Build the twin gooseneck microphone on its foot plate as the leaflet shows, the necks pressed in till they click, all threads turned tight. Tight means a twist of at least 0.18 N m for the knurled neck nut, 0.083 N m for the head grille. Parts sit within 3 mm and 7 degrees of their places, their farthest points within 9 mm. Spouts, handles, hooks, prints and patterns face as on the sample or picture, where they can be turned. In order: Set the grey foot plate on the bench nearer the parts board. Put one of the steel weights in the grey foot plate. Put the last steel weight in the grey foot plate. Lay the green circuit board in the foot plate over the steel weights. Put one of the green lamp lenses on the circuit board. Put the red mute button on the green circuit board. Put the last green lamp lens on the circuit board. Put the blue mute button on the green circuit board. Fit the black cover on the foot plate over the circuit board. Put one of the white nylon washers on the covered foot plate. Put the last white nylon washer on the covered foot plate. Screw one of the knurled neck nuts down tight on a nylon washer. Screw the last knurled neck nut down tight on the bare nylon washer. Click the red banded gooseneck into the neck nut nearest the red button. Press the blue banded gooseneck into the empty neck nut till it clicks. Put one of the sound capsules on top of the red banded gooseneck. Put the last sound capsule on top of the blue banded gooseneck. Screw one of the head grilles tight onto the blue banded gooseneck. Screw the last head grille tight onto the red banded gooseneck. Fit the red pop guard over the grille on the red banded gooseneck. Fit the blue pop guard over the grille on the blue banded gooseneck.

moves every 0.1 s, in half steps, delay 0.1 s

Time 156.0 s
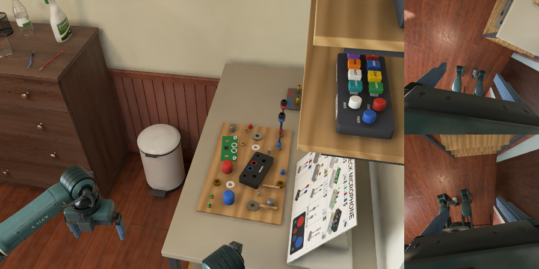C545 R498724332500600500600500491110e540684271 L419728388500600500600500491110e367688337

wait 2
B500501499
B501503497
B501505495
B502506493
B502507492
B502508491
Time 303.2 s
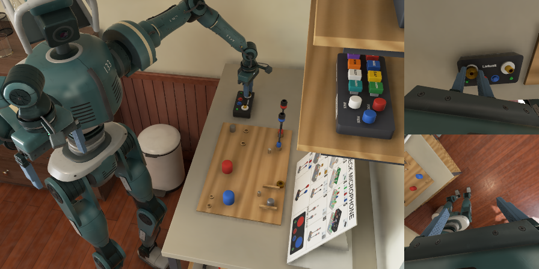C545 R415660389500600500440500420110e341620385 L537780593500600500447500415026e483673589

L500502500500532500500
L499502499500568500500
L499502499500596500500
L499502499500612500500
L499502499501622501500
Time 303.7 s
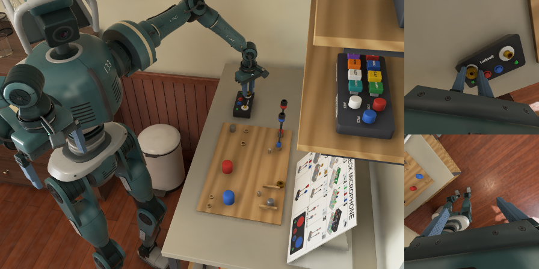C545 R415660389500600500440500420110e341620385 L537780593500600500407500463025e483673589

L499502499501624501500
L499502499500624500500
L499502499499622501500
L499502499499622501500
L499502499500624500500
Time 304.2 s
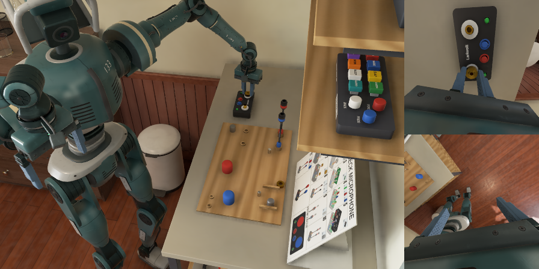C545 R415660389500600500440500420110e341620385 L537780593500600500426500567025e483673589

L497502500501624501500
L497502500501624501500
L497502500500624503500
L497502500500622503500
L497502500501622501500
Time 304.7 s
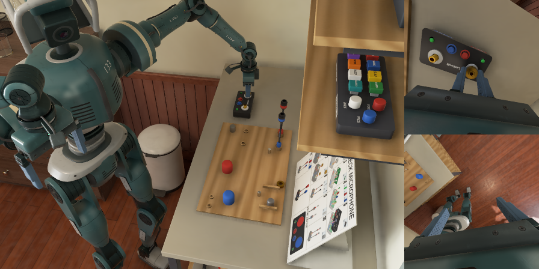C545 R415660389500600500440500420110e341620385 L537780593500600500528500596025e483673589

L499502501501624501500
L499502501501624501500
L500502500500624503500
L500502500500622503500
L500502500501622501500
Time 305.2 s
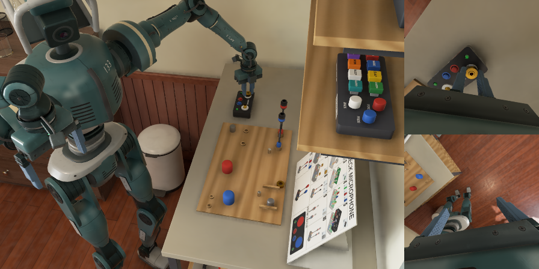C545 R415660389500600500440500420110e341620385 L537780593500600500599500517025e483673589

L500502500500624500500
L500502500499624501500
L500502500500624503500
L500502500501620501500
L500502500501606501500
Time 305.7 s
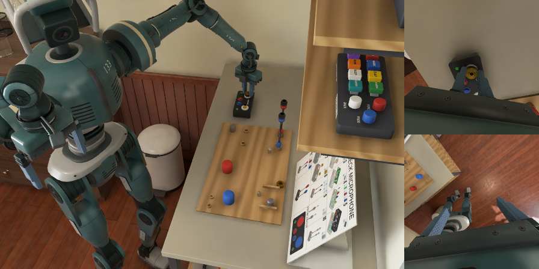C545 R415660389500600500440500420110e341620385 L537780593500600500559500419025e483673589

L500502500501584501512
L500500500501550501500
hold
L501498501500502500500
hold
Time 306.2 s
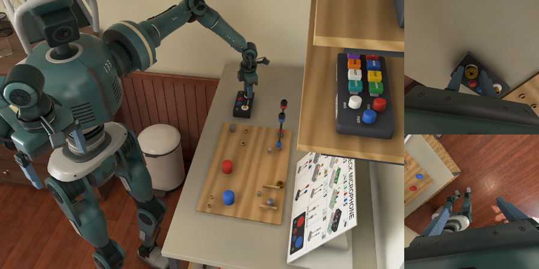C545 R415660389500600500440500420110e341620385 L537780593500600500522500403037e483673589

L500500500
L500500500500494500500
L500500500500468500500
L499500501500436500500
Re500500500 L499500501500406500500e496504504
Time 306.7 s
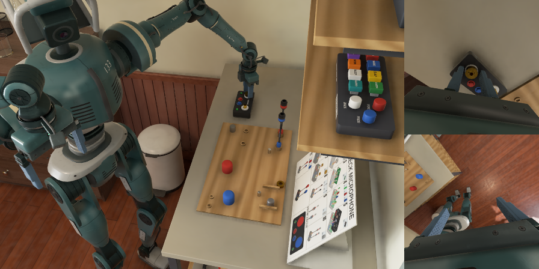C545 R415660389500600500440500420110e341620385 L537780593500600500544500410037e483673589

L499500501500386500500
L501500499500374497500
L499502501500374500500
L500500500500376500500
L499500499500376500500
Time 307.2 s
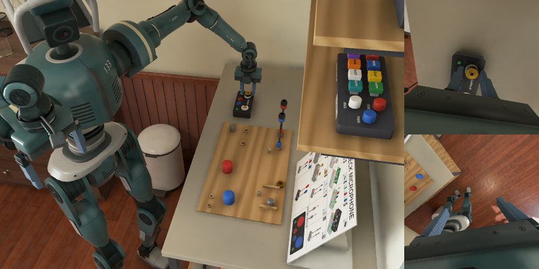C545 R415660389500600500440500420110e341620385 L537780593500600500600500496037e483674589

L497500500500378500500
L499500501500378500500
L500500500501378499500
L500500497501376499500
L499500499500376500500
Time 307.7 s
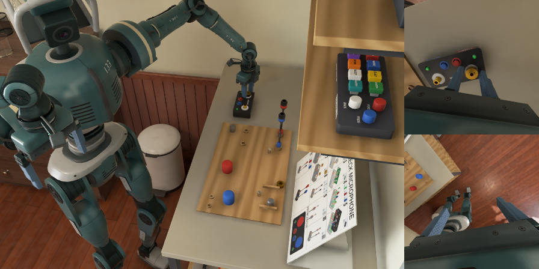C545 R415660389500600500440500420110e341620385 L537780593500600500547500588037e483673589

L501500499499376499500
L501500499500378500500
L500500497500378500500
L501500499501378499500
L500500500501376499500
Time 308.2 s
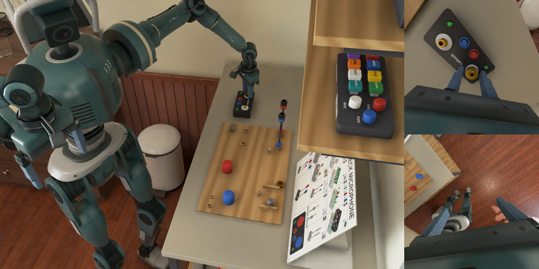C545 R415660389500600500440500420110e341620385 L537780593500600500442500581037e483673589

L500500500500376500500
L500500500500378500500
L500500500500378500500
L501500499500376500500
L501500501500376500500
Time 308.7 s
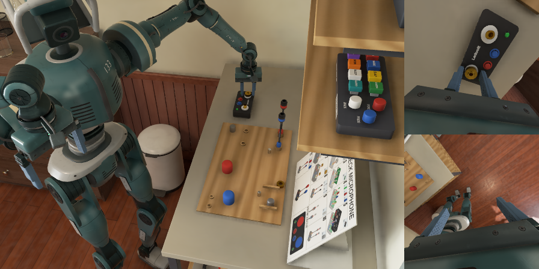C545 R415660389500600500440500420110e341620385 L537780592500600500402500483037e483673589

L501500501500380500500
L501500501501394499500
L500500500501416499477
L500500500500452500500
L500500500500482500500
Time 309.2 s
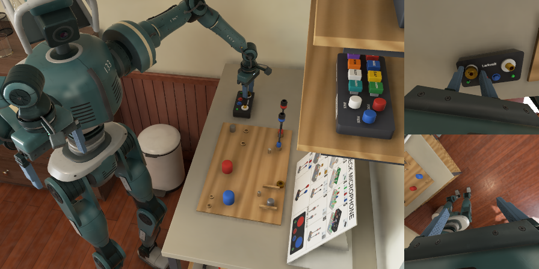C545 R415660389500600500440500420110e341620385 L537780593500600500446500416028e483673589

L500500500
hold
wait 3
L500500500500532500500
L499500499500568500500
L499500499500596500500
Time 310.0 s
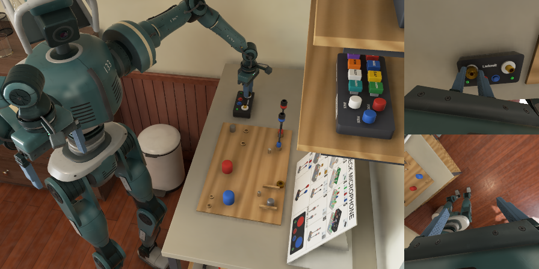C545 R415660389500600500440500420110e341620385 L537780593500600500435500424026e483673589

L499500499499612501500
L499500499499622501500
L499500499500624500500
L499500499500622500500
L499500499501622501500
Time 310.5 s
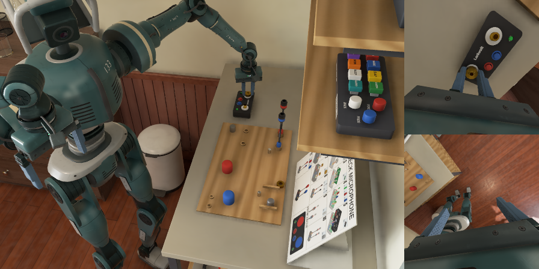C545 R415660389500600500440500420110e341620385 L537780593500600500402500518026e483673589

L499500499501624501500
L499500499500624503500
L499500499500624503500
L497500500500624500500
L497500500500624500500
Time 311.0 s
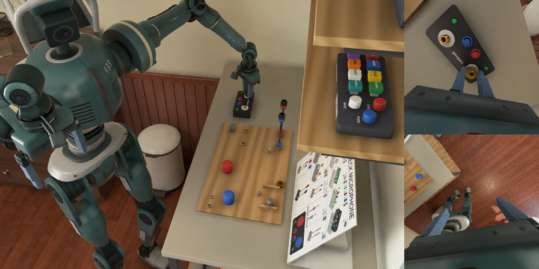C545 R415660389500600500440500420110e341620385 L537780593500600500473500596026e483673589

L499502499501622501500
L500502500501622501500
L500502500499624501500
L500502500499624501500
L500502500500624500500
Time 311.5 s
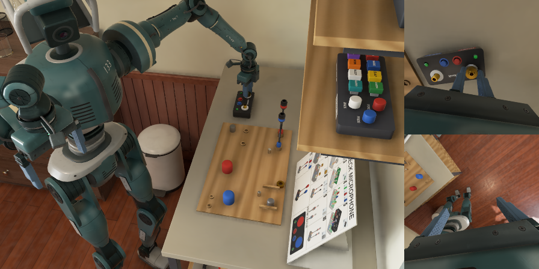C545 R415660389500600500440500420110e341620385 L537780593500600500575500566026e483673589

L500502500500624500500
L500502500501622501500
L500502500501622501500
L500502500500624503500
L500502500499624501500
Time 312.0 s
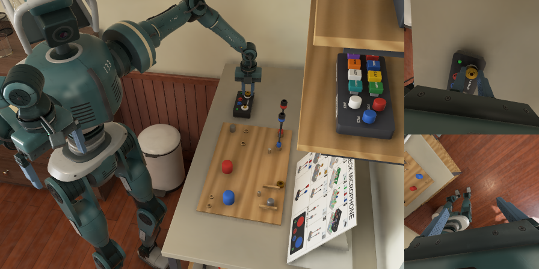C545 R415660389500600500440500420110e341620385 L537780593500600500593500462026e483673589

L500502500500620500500
L500502500500606500500
L500500500501584501512
L500500500501550501500
hold
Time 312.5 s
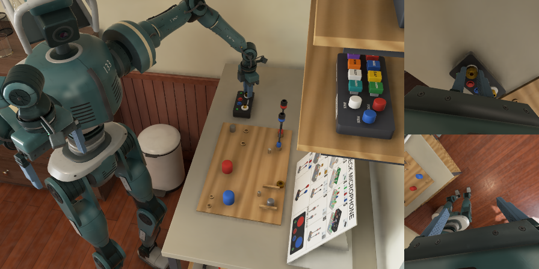C545 R415660389500600500440500420110e341620385 L537780593500600500526500403032e483673589

hold
hold
hold
L500500500500494500500
L500500500500468500500
L500500500500436500500
